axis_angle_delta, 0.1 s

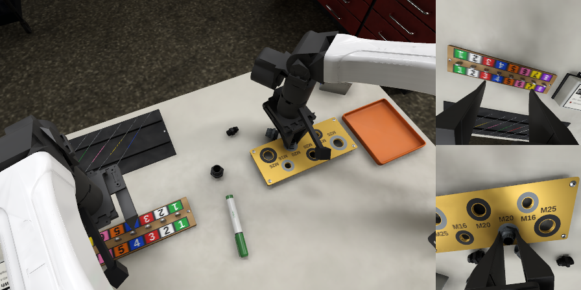R 422 -89 32, 1 0 -100, 8 100 1, 23. L 415 351 115, 1 5 -100, 5 100 5, 75. Camera 241 217 612, 42 -23 -88, -52 -85 -3

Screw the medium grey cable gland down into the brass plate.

right rotation: 0.01 0.01 -1.00 23.5; gripper: 1.3
